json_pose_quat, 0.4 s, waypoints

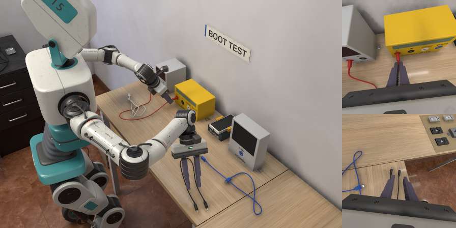R 371 -512 84, -11 -49 -86, -98 21 0, 30. L 544 46 45, 51 7 -86, 13 -99 0, 5. Base. Camera -68 -1217 1109, 34 69 -63, 90 -44 0
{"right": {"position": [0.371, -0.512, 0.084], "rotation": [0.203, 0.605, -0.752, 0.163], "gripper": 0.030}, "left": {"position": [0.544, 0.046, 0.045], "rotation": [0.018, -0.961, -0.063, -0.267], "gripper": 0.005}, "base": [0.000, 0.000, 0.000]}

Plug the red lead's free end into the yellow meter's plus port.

{"right": {"position": [0.372, -0.512, 0.084]}, "left": {"position": [0.563, 0.049, 0.048], "rotation": [0.017, -0.960, -0.063, -0.273], "gripper": 0.000}}
